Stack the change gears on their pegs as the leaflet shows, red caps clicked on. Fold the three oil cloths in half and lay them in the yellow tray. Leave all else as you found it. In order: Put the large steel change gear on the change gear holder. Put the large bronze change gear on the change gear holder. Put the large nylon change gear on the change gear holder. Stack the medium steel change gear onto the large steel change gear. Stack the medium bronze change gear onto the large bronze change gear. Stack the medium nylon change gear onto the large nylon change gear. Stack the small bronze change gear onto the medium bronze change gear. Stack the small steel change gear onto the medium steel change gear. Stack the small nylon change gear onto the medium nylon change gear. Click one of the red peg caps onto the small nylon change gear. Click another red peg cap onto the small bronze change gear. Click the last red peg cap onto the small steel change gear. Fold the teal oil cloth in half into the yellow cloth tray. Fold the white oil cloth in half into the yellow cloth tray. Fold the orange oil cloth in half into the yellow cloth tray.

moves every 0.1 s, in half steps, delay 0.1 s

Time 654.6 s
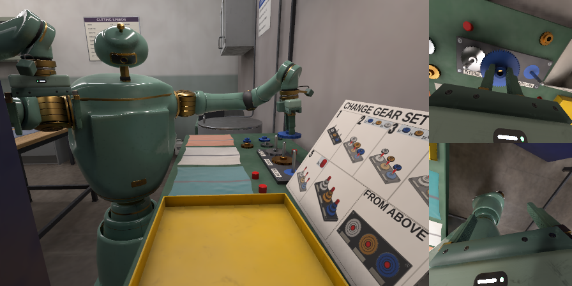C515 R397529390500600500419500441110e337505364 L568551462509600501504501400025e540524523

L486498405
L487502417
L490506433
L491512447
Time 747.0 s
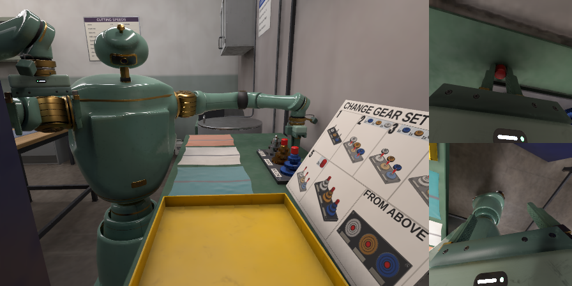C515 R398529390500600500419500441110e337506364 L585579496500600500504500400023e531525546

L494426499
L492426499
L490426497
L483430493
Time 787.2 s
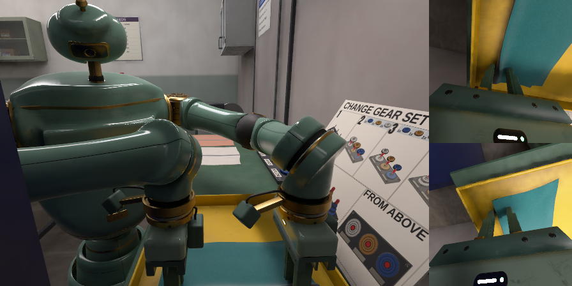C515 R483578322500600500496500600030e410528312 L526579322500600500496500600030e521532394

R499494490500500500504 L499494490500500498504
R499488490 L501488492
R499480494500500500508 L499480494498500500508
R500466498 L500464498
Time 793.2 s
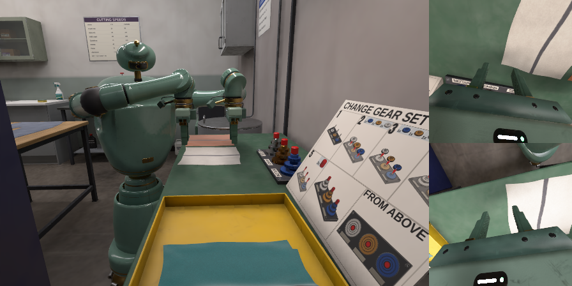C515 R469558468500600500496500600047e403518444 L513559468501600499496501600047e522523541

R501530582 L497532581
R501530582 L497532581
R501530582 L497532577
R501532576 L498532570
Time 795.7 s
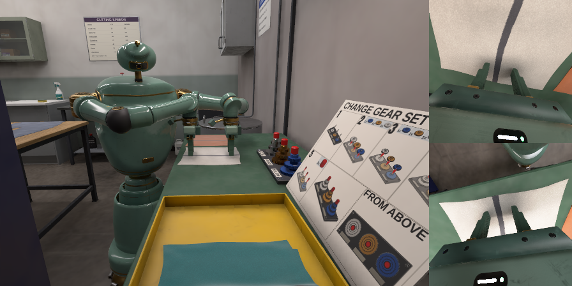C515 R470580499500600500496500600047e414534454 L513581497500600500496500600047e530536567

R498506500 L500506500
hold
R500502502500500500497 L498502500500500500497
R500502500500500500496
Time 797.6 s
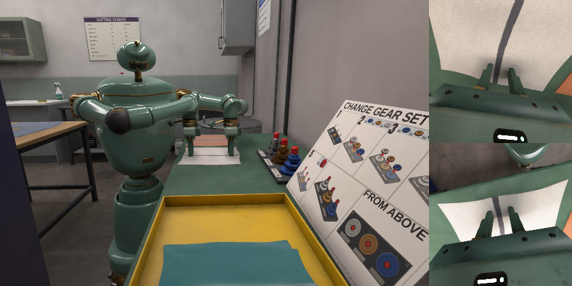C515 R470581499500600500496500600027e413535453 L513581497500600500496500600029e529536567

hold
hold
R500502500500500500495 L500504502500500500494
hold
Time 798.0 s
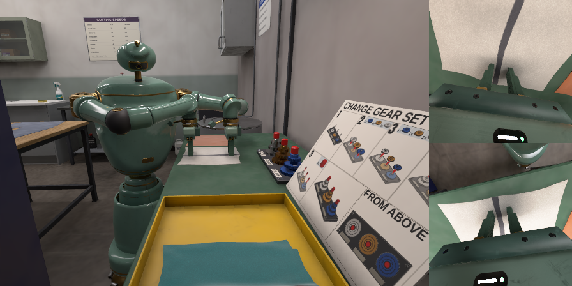C515 R470581499500600500496500600023e413535453 L513581497500600499496501600023e529536568

hold
hold
R500502500500500500494 L500504502502500500495
hold
hold
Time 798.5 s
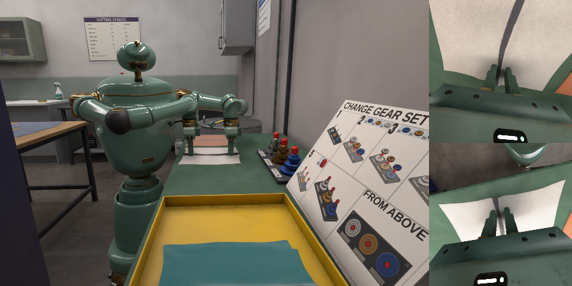C515 R470581499500600500496500600017e413535453 L513581497500600500496500600019e529536567

hold
R500504500498500500495 L500504502500500500494
hold
hold
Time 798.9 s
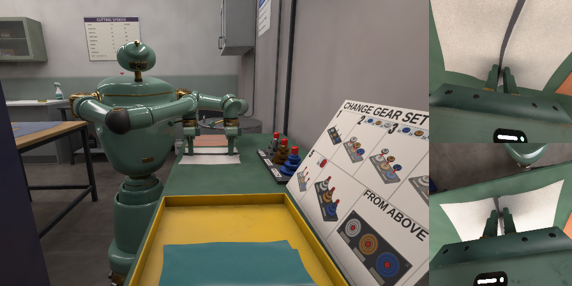C515 R470581499500600500496500600013e413535454 L513581497500600499496501600013e529536568

hold
R500504500500500500496 L500504500502500500496
hold
hold
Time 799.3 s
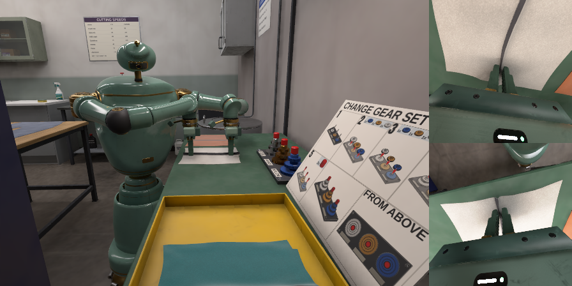C515 R470581499500600500496500600008e413535454 L513581497500600500496500600008e529536567

hold
R500504498500500500497 L500504502500500500497
hold
R500504498500500500504 L498504502500500500505
hold
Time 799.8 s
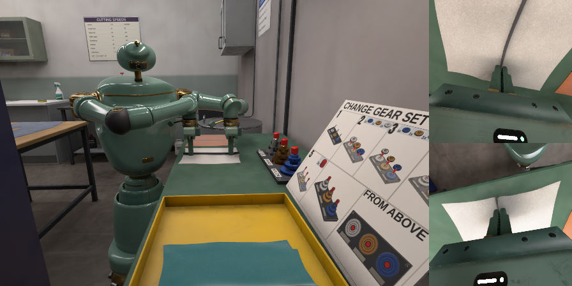C515 R470581499500600500496500600002e413535453 L513581497500600500496500600003e529536568

R500504500500500500495 L500504500502500500495
L500504500
hold
hold
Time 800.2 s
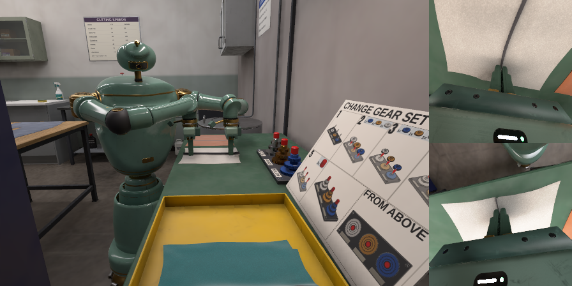C515 R470581499500600500496500600002e413535453 L513581497500600500496500600002e529536567

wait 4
R500492498 L498494500
R500482498 L498482500
R500472498 L500472498
R498468500 L500470498
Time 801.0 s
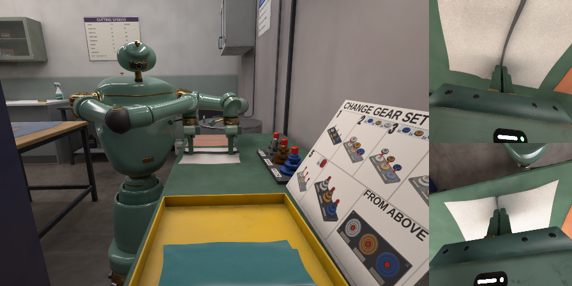C515 R470578499500600500496500600002e413532453 L513578497500600500496500600002e530534567

R502462496 L500464498
R503456492 L504458496
R505450490 L505452494
R505450490 L505450494
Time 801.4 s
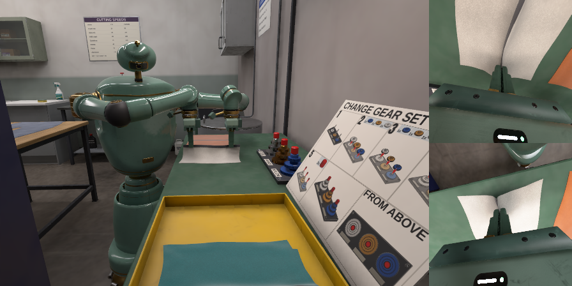C515 R470569497500600501496499600002e413526453 L514570496500600500496500600002e530529565

R507450489e502470504 L505450492
R505452488 L505452490
R507454483498502500500 L505452488
R508452477 L507452485498500500500
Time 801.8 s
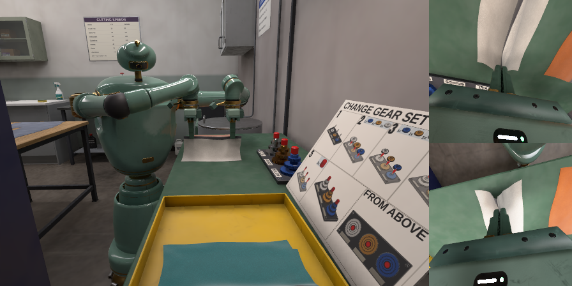C515 R472558494500600500496500600002e413519453 L515559493500600501496499600002e529522563

R510452473 L510450479
R509452469 L512450473
R511452465 L511452469
R511454463 L511454467
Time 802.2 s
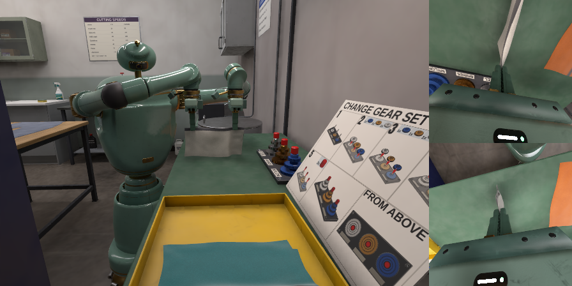C515 R474548488500600500496500600002e412510454 L517549488500600500496500600002e528515557

R513456461 L511454467
R511460463 L511458467
R506474477 L508474479
L501490494
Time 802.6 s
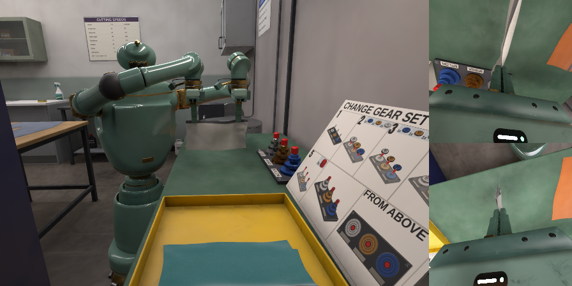C515 R477540481500600500496500600002e411504455 L520541482500600500496500600002e525510550

hold
hold
hold
hold
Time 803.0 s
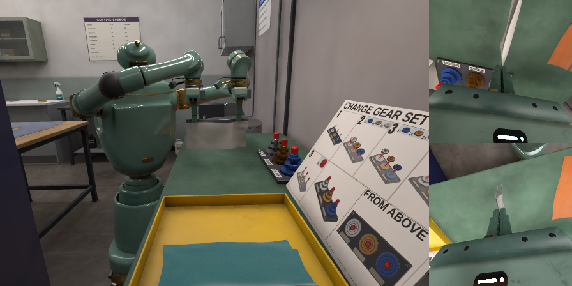C515 R477540481500600500496500600002e411504455 L520541482500600500496500600002e525510551

B501500500
B502499500
B503498500
B504497500
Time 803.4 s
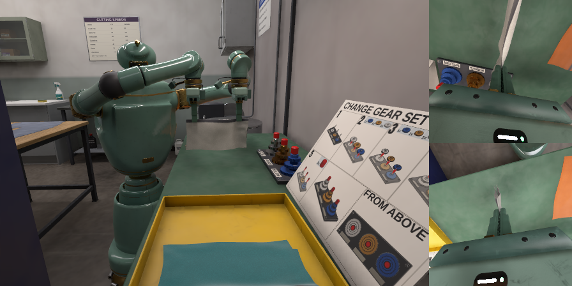C515 R477540480500600500496500600002e411504454 L520541481500600500496500600002e525510550

B506496500
B507495500
B507495500
B508495500
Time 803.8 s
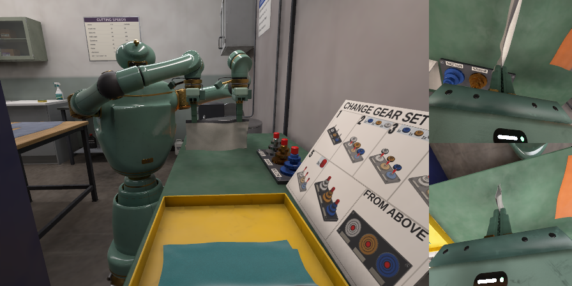C515 R477541477500600500496500600002e411504451 L520541477500600500496500600002e525510546

B510494500
B511493500
B512492500
B513492500
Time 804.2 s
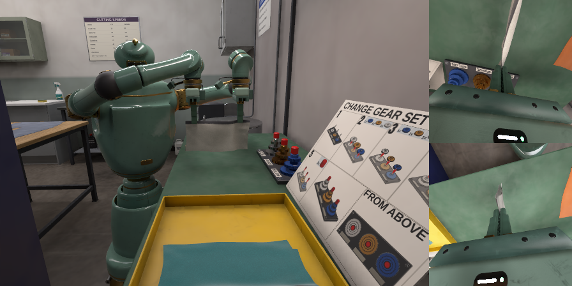C515 R477540471500600500496500600002e412504445 L520541472500600500496500600002e525510541

B514491500
B514491500
B515490500
B516489500
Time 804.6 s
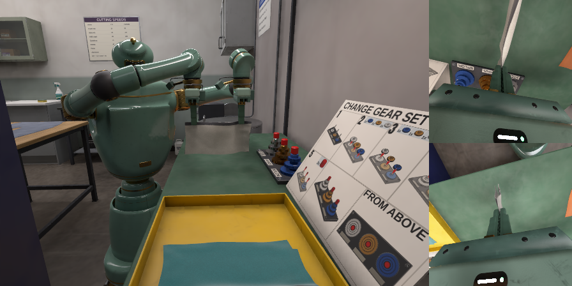C515 R478540464500600500496500600002e412504438 L521541465500600500496500600002e526510534

B517489500
B518489500
B519488500
B519488500
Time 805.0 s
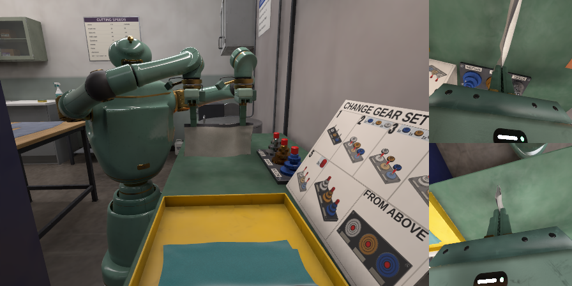C515 R478540455500600500496500600002e413504429 L521541456500600500496500600002e526510525

B519487500
B520487500
B521487500
B521487500
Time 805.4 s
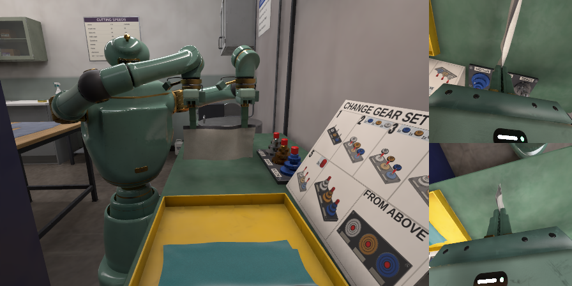C515 R479540445500600500496500600002e413504419 L522541446500600500496500600002e527510515

B521486501
R498498500 B522486500
B522486500
B522485500
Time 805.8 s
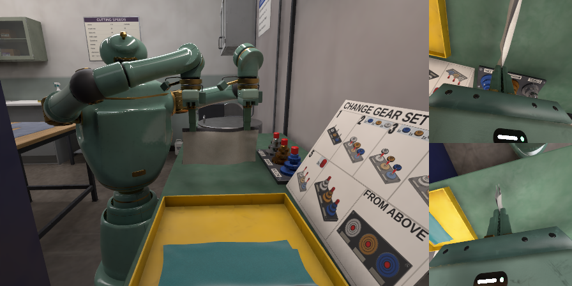C515 R479540434500600500496500600002e414504408 L522541435500600500496500600002e528510504

B522485500
B523486500
B523486500
B522485500
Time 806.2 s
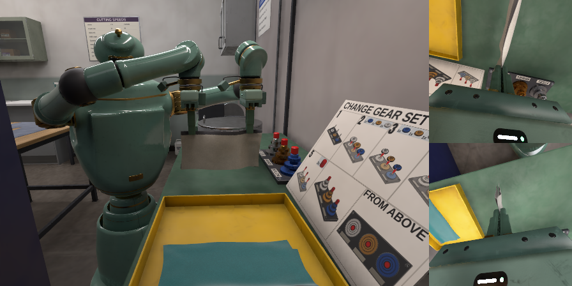C515 R480540422500600500496500600002e415504396 L523541423500600500496500600002e528510492

B522485500
B522486500
B522486500
B522486500
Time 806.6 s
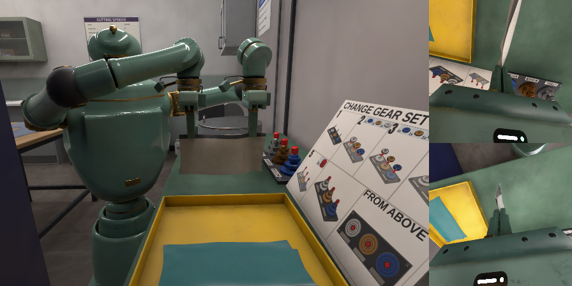C515 R481540411500600500496500600002e415504385 L524541412500600500496500600002e529510481

B521486500
B521486500
B521487500
B520487500
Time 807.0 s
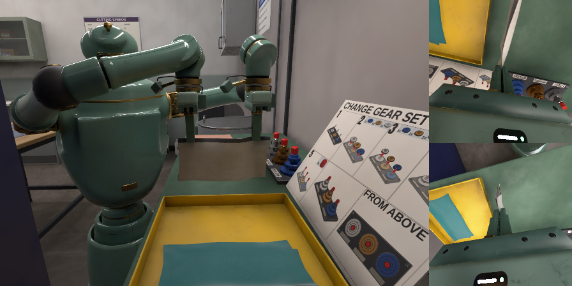C515 R481540400500600500496500600002e416504374 L524541401500600500496500600002e529510470

B519487500
B519488500
B518489500
B517489500
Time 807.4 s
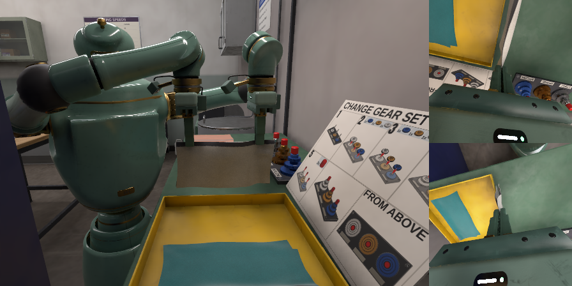C515 R482540391500600500496500600002e416504365 L525541392500600500496500600002e530510461

B517489500
B516489500
B516490500
B515491500
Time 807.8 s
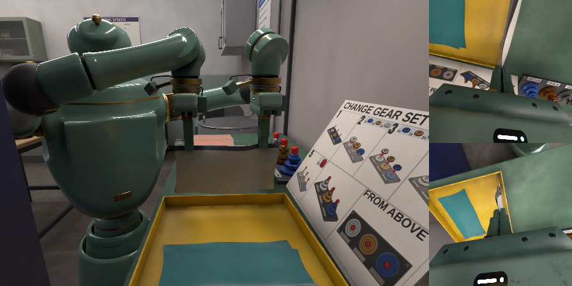C515 R482540382500600500496500600002e417504356 L525541383500600500496500600002e530510452

B514491500
B513491500
B512492500
B511493500
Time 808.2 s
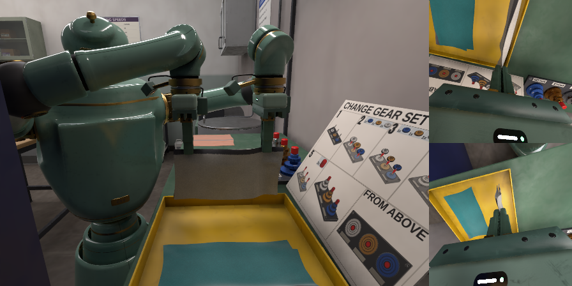C515 R483540376500600500496500600002e417504350 L526541377500600500496500600002e531510446

B509494500
B508495500
B508495500
B507496500
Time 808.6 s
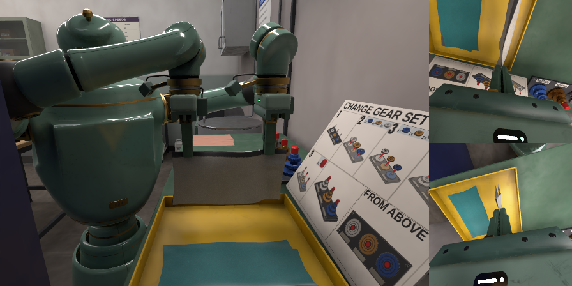C515 R483540371500600500496500600002e417504345 L526541372500600500496500600002e531510441

B505497500
B504497500
B503497501
hold
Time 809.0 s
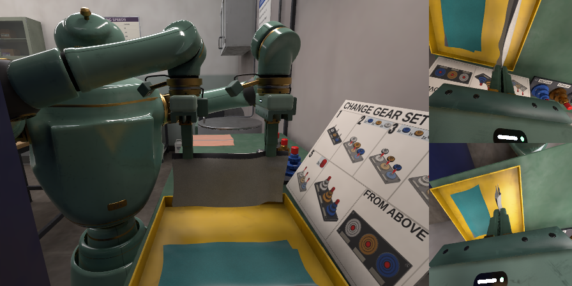C515 R483540369500600500496500600002e418504343 L526541370500600500496500600002e531510439

B501500500
hold
hold
hold
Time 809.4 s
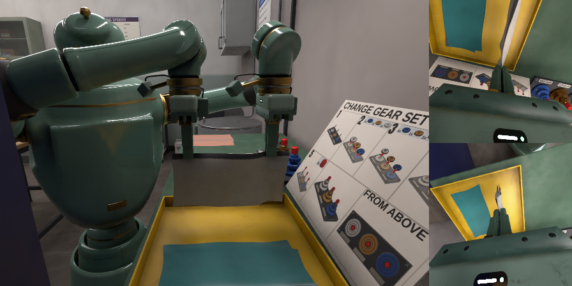C515 R483540369500600500496500600002e418504343 L526541370500600500496500600002e531510439

hold
hold
hold
R494522501 L496520498
R490544501 L492542497
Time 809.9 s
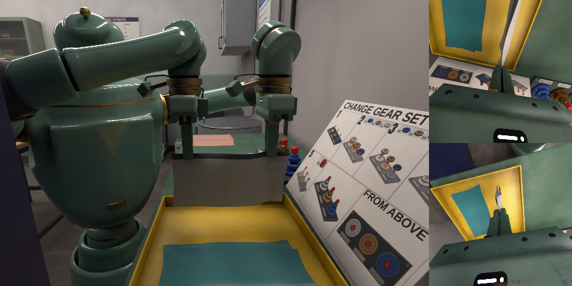C515 R483542369500600500496500600002e418505342 L526542370500600500496500600002e531511439

R492552495 L493552493
R493546491 L495548488
R495538486 L495538484
R496530482 L496528482
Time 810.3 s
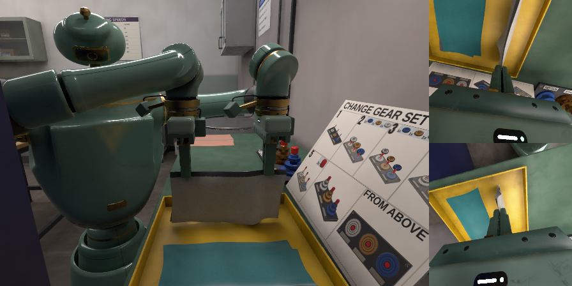C515 R482552367500600500496500600002e416512338 L525553367500600500496500600002e532518437

R498524478 L500524478
R498522476 L500522476
R500522474 L500522476
R498522476 L500522476
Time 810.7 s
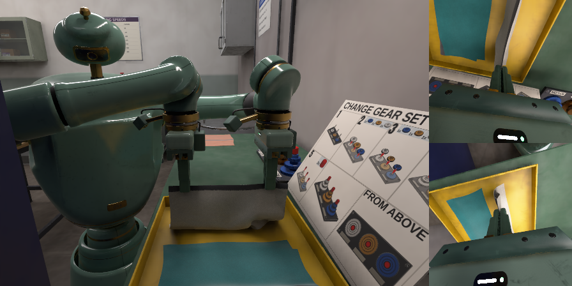C515 R482557362500600500496500600002e414515336 L525558362500600500496500600002e530521433

R500522478 L500522476
R500522476 L500522476
R500522474 L502522476
R498522476 L500522476
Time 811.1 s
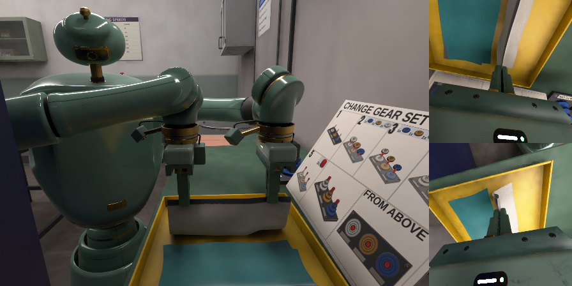C515 R482562356500600500496500600002e413518334 L525563357500600500496500600002e528525428

R498522476 L500520476
R500522476 L500520476
R500522476 L502522476
R500522476 L502522476
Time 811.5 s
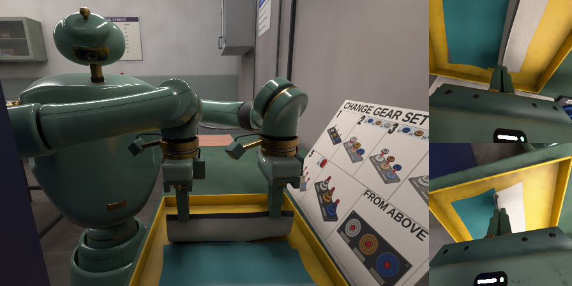C515 R482568351500600500496500600002e412521333 L525568351500600500496500600002e525528423

R498520476 L500522476
R498520476 L500520478
R498522476 L500520476
R500522476 L502522476
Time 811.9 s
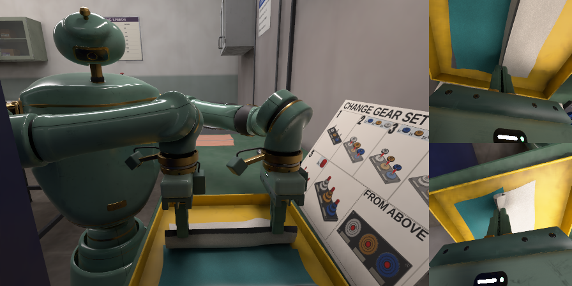C515 R482572346500600500496500600002e411524332 L525573346499600500496500600002e522530418

R500522476e498520498 L502522476
R500520476 L502520476500500498500
R498514478 L500514480
R498508482 L501508484
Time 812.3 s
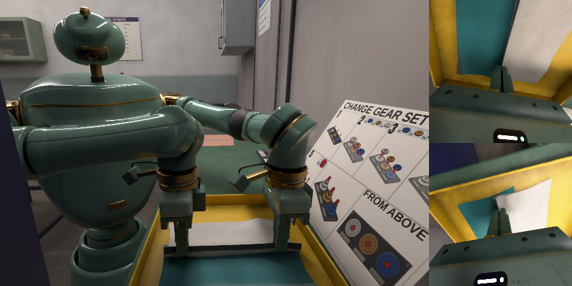C515 R483577340500600500496500600002e410527332 L526577341500600500496500600002e517532412

R499504484 L501502486
R499502486 L499500486
L499500492
hold
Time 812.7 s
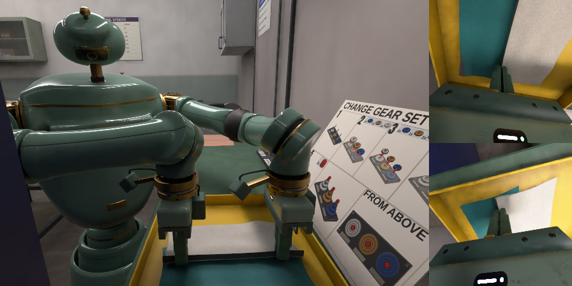C515 R483578337500600500496500600002e410527331 L526578338500600500496500600002e514532410

hold
R498498498500500502512 L500498498500500500512
R498498496500500502524 L500496496500500500524
R499496494 L501494494
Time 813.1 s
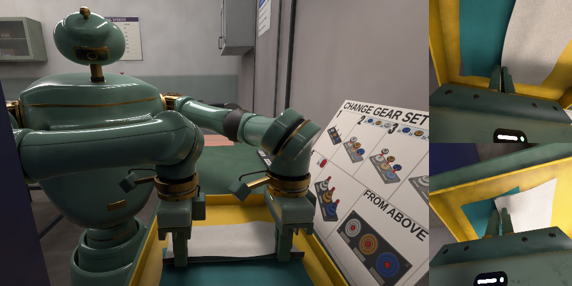C515 R483578337500600500496500600026e410527332 L526578338500600500496500600026e514532409

R499494494500500500504 L499494492500500500504
R499494492 L499496490
R499494490500500498504 L499494490500500500504
R499488490 L499488492
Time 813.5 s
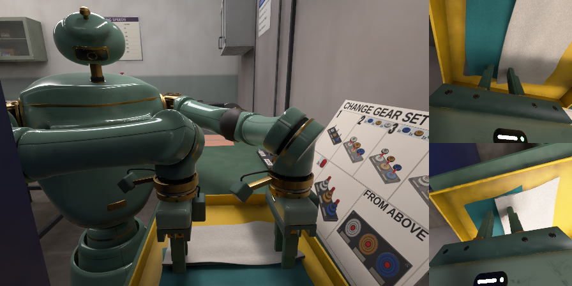C515 R483577335500600500496500600034e410526331 L526577336500600500496500600034e511530406

R499480494498500500508 L497480494498500498508
R500464498 L500464498
R501450508500500500508 L501450506500500500508
R500434524 L498436524
